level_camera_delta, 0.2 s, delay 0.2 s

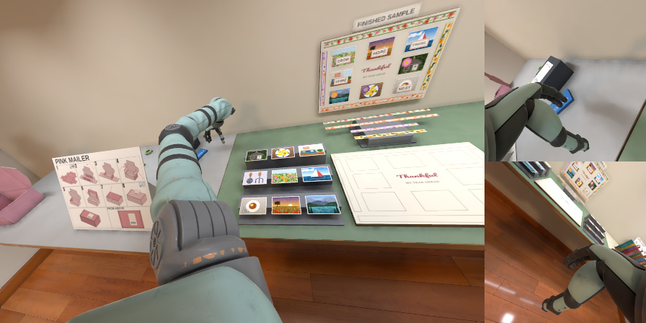R 392 351 -314, 0 100 0, 36 0 93, 66, tips 13 0 104, 18 78 106, 3 79 105. L -233 418 730, -2 100 1, 90 2 -44, 68, tips 13 1 104, 18 -80 105, 4 -80 105. Base. Head 71 34. Camera 495, -15 61 78, 97 24 0

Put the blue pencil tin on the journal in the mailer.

R500500499500500500501t500500500i500500500m500500500 L426505491501506500490t500494501i500504501m500502500 B500500500 E499500
